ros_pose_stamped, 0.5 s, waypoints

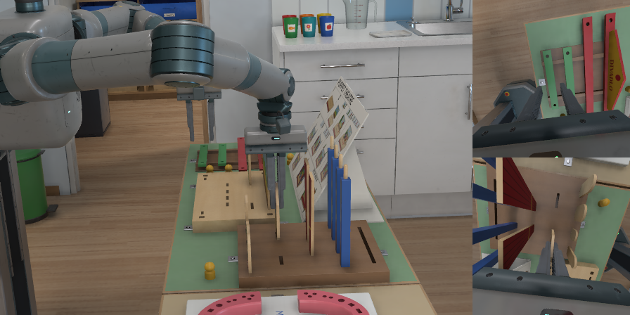R 591 -207 80, 0 0 -100, -100 1 0, 5. L 409 411 54, 0 0 -100, 100 0 0, 46. Base. Camera 501 -1658 660, 0 95 -31, 100 -2 -4
right_pose: {position: {x: 0.5905, y: -0.2067, z: 0.0802}, orientation: {x: -0.705, y: 0.709, z: 0.001, w: 0.002}}
right_gripper: {position: 0.0051}
left_pose: {position: {x: 0.4087, y: 0.4113, z: 0.0544}, orientation: {x: -0.708, y: -0.706, z: -0.001, w: 0.001}}
left_gripper: {position: 0.0461}
base: {forward: 0.0000, left: 0.0000, turn_left: 0.000}

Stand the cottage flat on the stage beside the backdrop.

right_pose: {position: {x: 0.5742, y: -0.1517, z: 0.1774}, orientation: {x: -0.705, y: 0.709, z: 0.002, w: 0.001}}
right_gripper: {position: 0.0000}
left_pose: {position: {x: 0.4084, y: 0.4112, z: 0.0546}, orientation: {x: -0.708, y: -0.706, z: -0.001, w: 0.000}}
base: {forward: -0.0001, left: -0.0001, turn_left: 0.000}
